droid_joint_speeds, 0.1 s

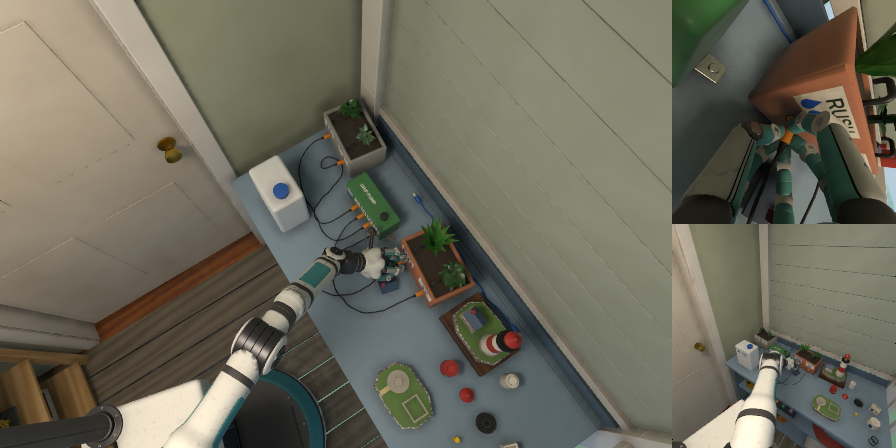R joints -42 93 45 89 -42 27, 749 389 42, 81 -17 -56, -10 -98 16, 8, tips 0 -11 146, 20 -7 145, 7 11 146, -7 10 144, -11 -3 144. Torso joints 874. Base. Camera 499 108 1474, 7 32 -95, 95 -32 -4

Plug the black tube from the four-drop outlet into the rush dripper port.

[-0.02, 0.07, 0.13, -0.70, -0.13, 0.56, 1.00, 0.000, 0.020, -0.020, -0.030, 0.012, -0.020, -0.011, -0.019, -0.030, 0.009, -0.020, -0.020, 0.020, 0.009, -0.020, 0.002, 0.000, 0.000, 0.00]
